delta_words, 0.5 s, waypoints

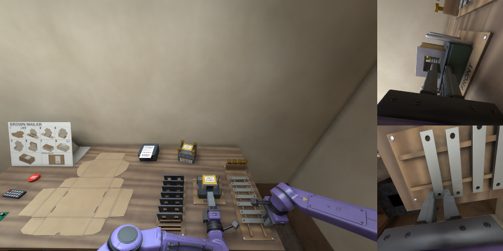R 359 695 252, 0 100 0, 1 0 100, 19. L 110 666 348, 1 6 100, 0 100 -6, 16. Base. Camera 1565, 0 56 83, 100 0 0

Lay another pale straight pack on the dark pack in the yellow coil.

R left 59 up 103 away 42 tipaway 0 close 19 L left 34 up 46 near 67 tipnear 28 open 10 B500500500
